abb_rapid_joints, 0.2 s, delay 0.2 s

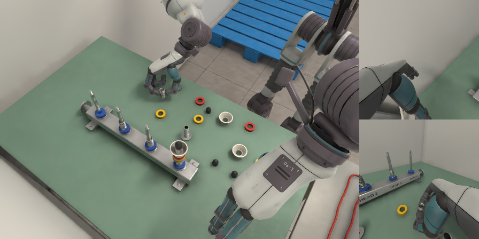R joints 67 65 -92 127 4 -71 138, 565 -246 38, 33 34 -88, 73 -69 1, 5, tips 24 39 133, 27 74 135, 9 54 80. L joints 66 43 -34 112 43 -95 39, 729 242 323, 0 0 -100, -100 0 0, 119, tips 21 13 152, 30 -130 154, 6 -130 154. Torso joints 523. Base. Camera 900 271 794, -35 -43 -83, -77 64 -2
T_ROB_R: MoveAbsJ [67.4,64.8,-92.1,127.2,4.4,-70.7,138.4], vmax, fine, tool0;
T_ROB_R: g_MoveTo 4.9;
T_ROB_R: Set_thumb [23.9,38.9,132.6];
T_ROB_R: Set_index [26.7,74.0,135.0];
T_ROB_R: Set_middle [8.5,54.4,80.3];
T_ROB_L: MoveAbsJ [66.0,43.1,-33.8,111.7,42.6,-94.8,39.2], vmax, fine, tool0;
T_ROB_L: g_MoveTo 119.0;
T_ROB_L: Set_thumb [21.3,13.5,151.9];
T_ROB_L: Set_index [30.0,-129.6,153.6];
T_ROB_L: Set_middle [5.8,-130.1,154.5];
Set_torso [522.7];
Set_base [0.0,0.0,0.0];

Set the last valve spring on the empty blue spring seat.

T_ROB_R: MoveAbsJ [77.9,69.0,-90.9,122.3,18.1,-56.0,121.9], vmax, fine, tool0;
T_ROB_R: g_MoveTo 0.0;
T_ROB_R: Set_thumb [24.5,45.5,130.3];
T_ROB_R: Set_index [27.7,67.0,131.9];
T_ROB_R: Set_middle [8.5,56.4,78.2];
T_ROB_L: MoveAbsJ [66.1,43.1,-33.8,111.8,42.6,-94.9,39.2], vmax, fine, tool0;
Set_base [-0.1,-0.1,0.0];
